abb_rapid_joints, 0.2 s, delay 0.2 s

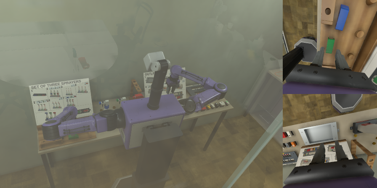R joints 133 82 51 124 -49 -109 73, 405 -336 274, 1 0 -100, -4 100 0, 34. L joints 67 94 81 117 -84 -72 -45, 349 435 67, 0 0 -100, 100 -3 0, 38. Torso joints 824. Base. Camera -716 455 1361, 68 -33 -65, -34 -93 12
T_ROB_R: MoveAbsJ [133.2,81.9,50.6,124.1,-48.8,-108.7,72.9], vmax, fine, tool0;
T_ROB_R: g_MoveTo 33.9;
T_ROB_L: MoveAbsJ [66.8,94.0,81.4,116.8,-84.2,-72.1,-45.2], vmax, fine, tool0;
T_ROB_L: g_MoveTo 37.5;
Set_torso [823.5];
Set_base [0.0,0.0,0.0];

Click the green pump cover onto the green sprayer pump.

T_ROB_L: MoveAbsJ [64.9,90.2,78.1,113.0,-88.4,-66.2,-45.6], vmax, fine, tool0;
